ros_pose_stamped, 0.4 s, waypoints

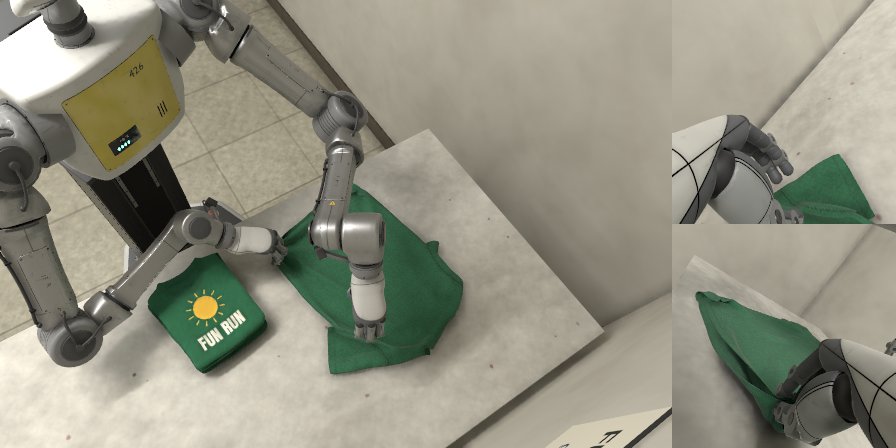R 421 36 36, 22 15 -96, 79 55 26, 0, tips 20 56 130, 25 65 137, 5 58 134, -11 54 132. L 706 -6 148, -4 3 -100, -73 68 5, 36, tips 14 -26 134, 25 -78 135, 7 -78 135, -11 -78 131. Base. Camera 817 -301 1165, -25 39 -89, 81 58 3
right_pose: {position: {x: 0.4211, y: 0.0356, z: 0.0360}, orientation: {x: 0.457, y: 0.879, z: 0.118, w: 0.061}}
right_gripper: {position: 0.0000}
right_thumb: {thumb_x: 0.0198, thumb_y: 0.0558, thumb_z: 0.1295}
right_index: {index_x: 0.0252, index_y: 0.0652, index_z: 0.1369}
right_middle: {middle_x: 0.0048, middle_y: 0.0582, middle_z: 0.1340}
right_ring: {ring_x: -0.0111, ring_y: 0.0541, ring_z: 0.1315}
left_pose: {position: {x: 0.7063, y: -0.0062, z: 0.1479}, orientation: {x: 0.399, y: -0.917, z: -0.021, w: 0.010}}
left_gripper: {position: 0.0363}
left_thumb: {thumb_x: 0.0145, thumb_y: -0.0256, thumb_z: 0.1337}
left_index: {index_x: 0.0247, index_y: -0.0782, index_z: 0.1350}
left_middle: {middle_x: 0.0067, middle_y: -0.0780, middle_z: 0.1353}
left_ring: {ring_x: -0.0111, ring_y: -0.0781, ring_z: 0.1314}
base: {forward: 0.0000, left: 0.0000, turn_left: 0.000}

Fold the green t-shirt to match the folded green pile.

right_thumb: {thumb_x: 0.0218, thumb_y: 0.0809, thumb_z: 0.1135}
right_index: {index_x: 0.0207, index_y: 0.0363, index_z: 0.1236}
right_middle: {middle_x: 0.0055, middle_y: 0.0488, middle_z: 0.1290}
left_pose: {position: {x: 0.7239, y: -0.0358, z: 0.1040}, orientation: {x: 0.384, y: -0.923, z: -0.002, w: 0.000}}
left_gripper: {position: 0.0263}
left_thumb: {thumb_x: 0.0144, thumb_y: -0.0302, thumb_z: 0.1330}
left_index: {index_x: 0.0247, index_y: -0.0750, index_z: 0.1348}
left_middle: {middle_x: 0.0067, middle_y: -0.0746, middle_z: 0.1349}
left_ring: {ring_x: -0.0111, ring_y: -0.0770, ring_z: 0.1315}
